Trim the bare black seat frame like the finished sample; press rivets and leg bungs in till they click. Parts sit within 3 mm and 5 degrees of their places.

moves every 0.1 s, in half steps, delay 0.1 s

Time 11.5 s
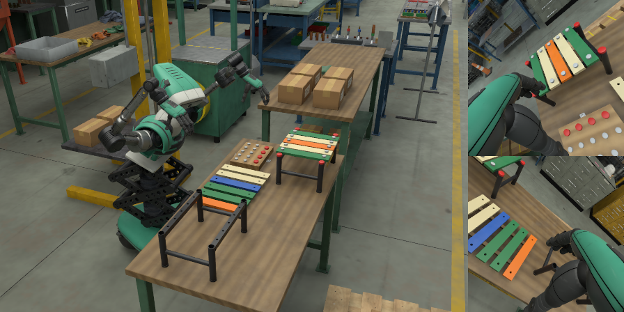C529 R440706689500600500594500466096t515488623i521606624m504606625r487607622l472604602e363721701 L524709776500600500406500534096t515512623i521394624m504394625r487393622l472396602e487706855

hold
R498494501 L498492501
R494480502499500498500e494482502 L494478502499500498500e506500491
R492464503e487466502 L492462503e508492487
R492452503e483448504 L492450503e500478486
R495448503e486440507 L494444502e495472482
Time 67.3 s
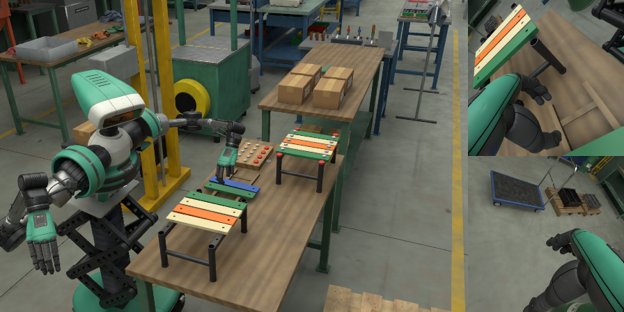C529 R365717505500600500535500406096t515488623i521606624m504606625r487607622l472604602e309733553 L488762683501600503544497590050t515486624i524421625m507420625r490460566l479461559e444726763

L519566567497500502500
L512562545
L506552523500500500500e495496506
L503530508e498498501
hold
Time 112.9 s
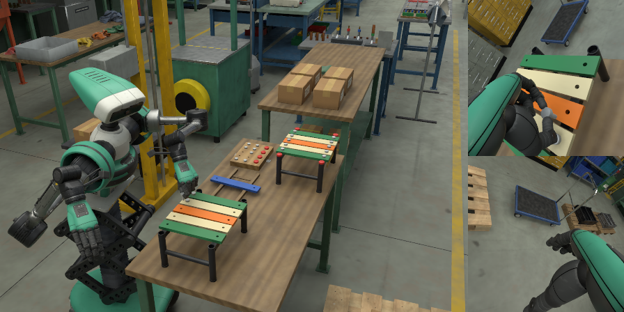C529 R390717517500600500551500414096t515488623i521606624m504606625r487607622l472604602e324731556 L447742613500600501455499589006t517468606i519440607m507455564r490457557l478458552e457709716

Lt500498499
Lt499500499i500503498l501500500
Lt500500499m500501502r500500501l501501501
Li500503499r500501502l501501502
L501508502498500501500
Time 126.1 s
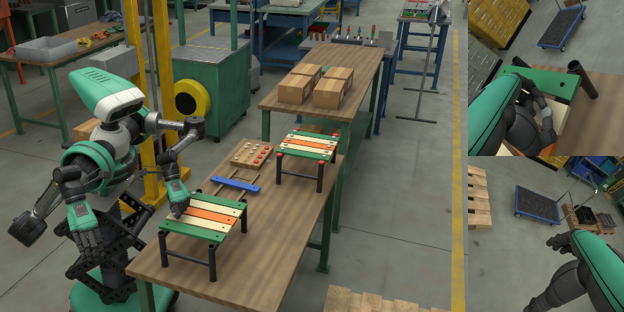C529 R390717517500600500551500414096t515488623i521606624m504606625r487607622l472604602e324731556 L442753600498600497455502589005t517468607i518440608m507456566r490458558l478459553e455712706

L501492502t500502500i500498500m500500499
L505474507t499503500i500498500
L512456518t500503500i500497499
L535458547500502500500t499504500i499494500m500500503r500500502l500500502
L554470575t500503500i499495500m500500506r500502503
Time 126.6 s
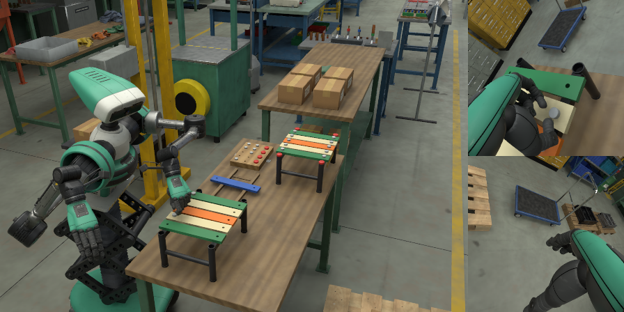C529 R390717517500600500551500414096t515488623i521606624m504606625r487607622l472604602e324731556 L444746603498600497455502589010t517472607i518437608m507456565r490458559l478459553e456709711

L561482589500502500500m500500506r500503504e511498594
L561490592m500500505r500502503l500500502e505500599
L559494593500502500500r500500502e497506594
L556498592503504501500m499500502r500500502e490510592
L555500593r500500502l500500502e484510589
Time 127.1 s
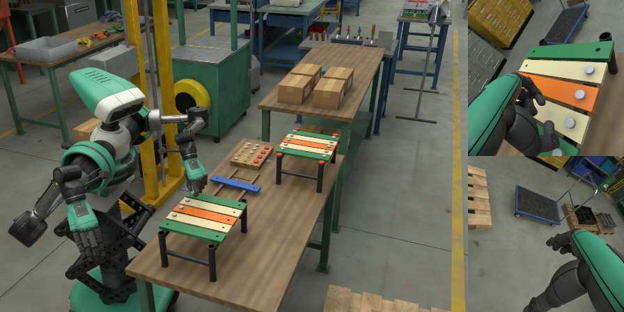C529 R390717517500600500551500414096t515488623i521606624m504606625r487607622l472604602e324731556 L460743627498600497457502590015t517474607i517432608m507456573r490461563l478460556e456711737

L556498595m500500501r500500502e478508588
L554500596500502500500r500499502l501501503e473508584
L551502596e468508580
L545506598502502499500l501501501
L542512600503502501500
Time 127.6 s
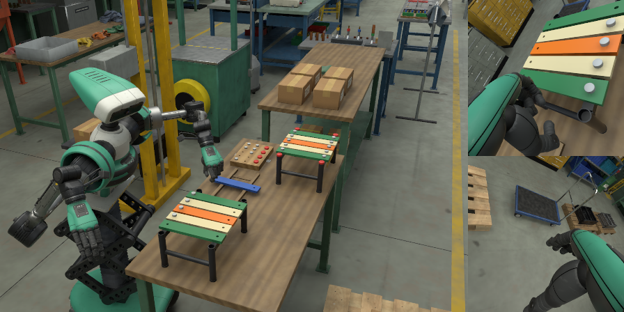C529 R390717517500600500551500414096t515488623i521606624m504606625r487607622l472604602e324731556 L475743653499600497459502591015t517474607i517432608m506456574r490460566l479460560e448713760

L539518599503502501500
L538524600502502499500
L533530601500502500500
L530534601501504502500
L529534599
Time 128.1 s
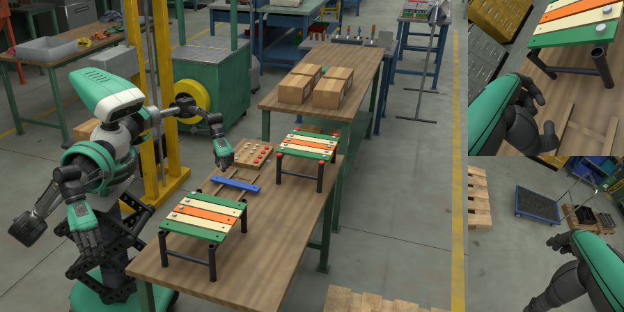C529 R390717517500600500551500414096t515488623i521606624m504606625r487607622l472604602e324731556 L485750681499600498461501592015t517474607i517432608m506456574r490460566l479461559e435716778

L531534598502502499500e450494544
L531536598
L530534601502502499500
L528534600
L525534599502502499500
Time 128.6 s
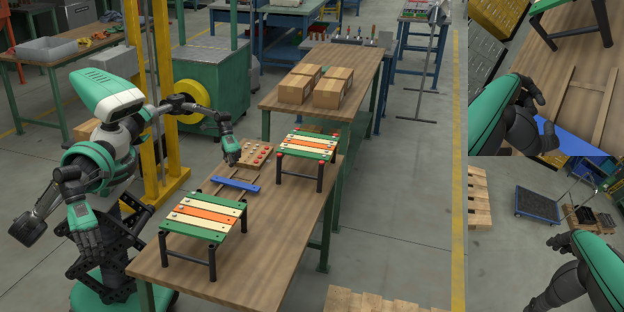C529 R390717517500600500551500414096t515488623i521606624m504606625r487607622l472604602e324731556 L493759708499600499463501593015t517474607i517432608m506456574r490460566l479461559e423715787

L523536601
L520536603501502502500
L515534604501504502500
L513534603502504499500
L511534604
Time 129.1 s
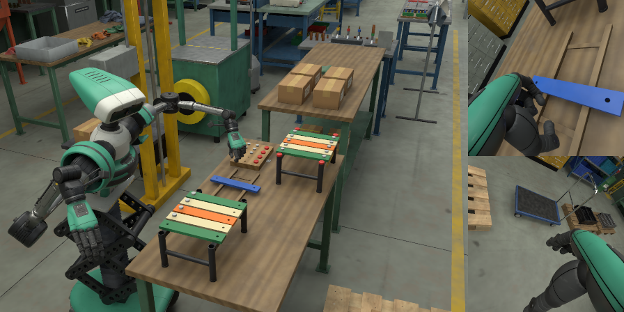C529 R390717517500600500551500414096t515488623i521606624m504606625r487607622l472604602e324731556 L498769736499600499465501594015t517474607i517432608m506456574r490460566l479461559e416715791

L510534602502502499500
L509538601
L510540595502502499500
L507540570
L503536544
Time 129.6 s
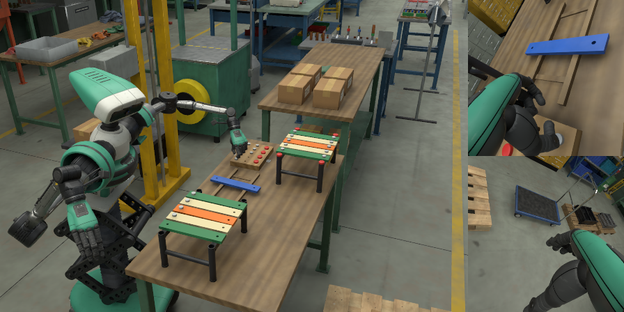C529 R390717517500600500551500414096t515488623i521606624m504606625r487607622l472604602e324731556 L501779763500600500467500594015t517474607i517432608m506456574r490460566l479461559e415716791

L502520520
L500506507
hold
hold
L501508497
L501516497
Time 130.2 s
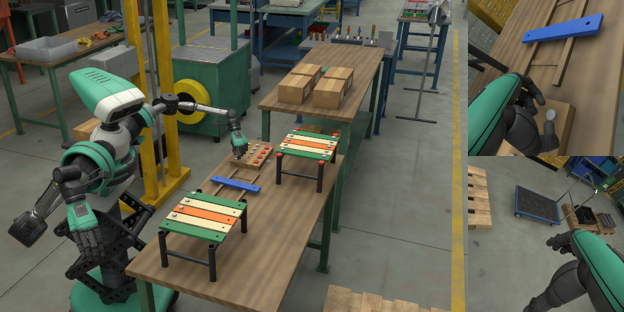C529 R390717517500600500551500414096t515488623i521606624m504606625r487607622l472604602e324731556 L501783767500600500467500594015t517474607i517432608m506456574r490460566l479461559e416717791

L499520498
L500518500t500497500i500503500
L500512500t500495500i500505500
Li501505500
Li500505500
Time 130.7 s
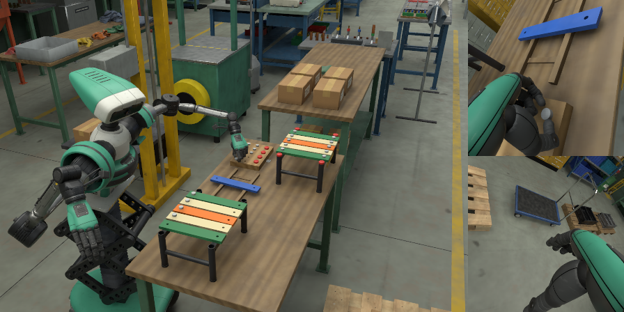C529 R390717517500600500551500414096t515488623i521606624m504606625r487607622l472604602e324731556 L501787767500600500467500594010t517471607i518435608m507456574r490460566l479461559e416718790

Lt500498500i500505500
Lt500503499i501505500
Lt500504500i500502501
Lt500499499i500501499r500500499
Lt501494498i501503498m500500497r500500497l500500498
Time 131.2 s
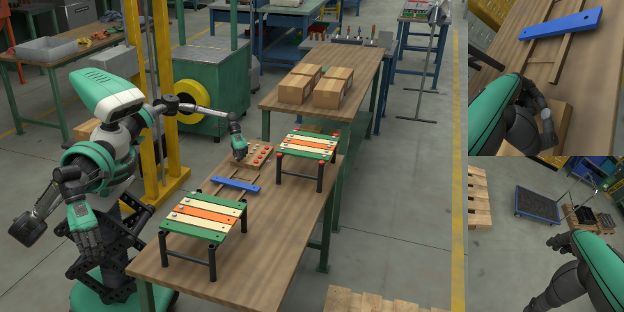C529 R390717517500600500551500414096t515488623i521606624m504606625r487607622l472604602e324731556 L501787766500600500467500594009t517473606i518441608m507456574r490460566l479461559e416718790

Lt501492497i501505497
Lt501494498i501505498m500500497r500500497l501500497
Lm500500497r500500497
L500496500t500495498m500500497r500500497l501499498
L500488500m500500497r500500497l500500498
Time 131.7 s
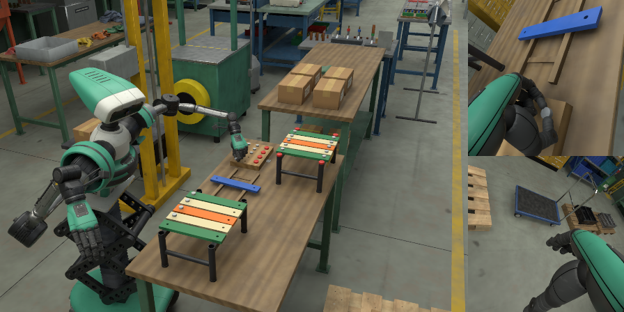C529 R390717517500600500551500414096t515488623i521606624m504606625r487607622l472604602e324731556 L501787767500600500467500594005t518468606i518440607m507456570r490460562l479461556e416718790

L500480500i501507497m500500497r500500497l500500498
L500476500
L500472500m500500497r500499497l500499498
L500468500
L499456498m500500497l500499498
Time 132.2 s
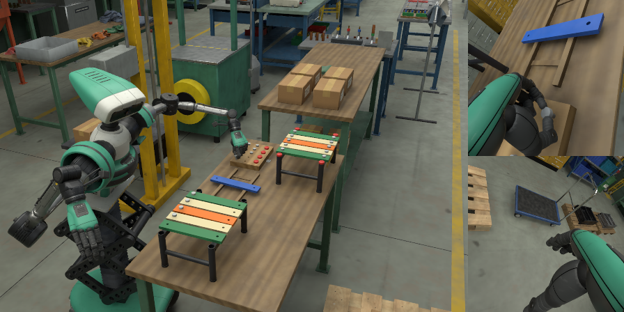C529 R390717517500600500551500414096t515488623i521606624m504606625r487607622l472604602e324731556 L501781767500600500467500594005t518468606i518440608m507456565r490460558l479460553e415717791

L498444489
L490442458m500499498r499499499l500499499
L481450423
L476458405501498502500
L476466398r500498499
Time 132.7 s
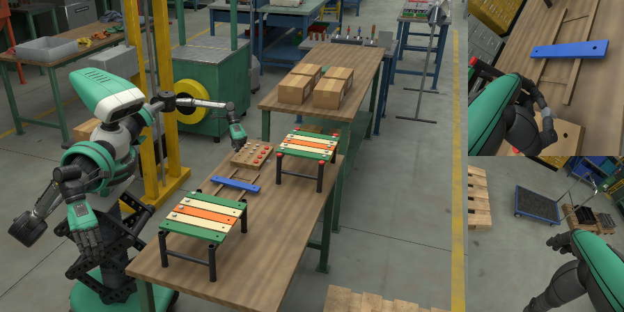C529 R390717517500600500551500414096t515488623i521606624m504606625r487607622l472604602e324731556 L498768755500600501467500594005t518468606i518440608m507455562r490459556l478458551e412713793

L476468395498498501500
L475468396497498499500
L476468398497498499500
L473468397498498501500e522498492
L471468398500498500500
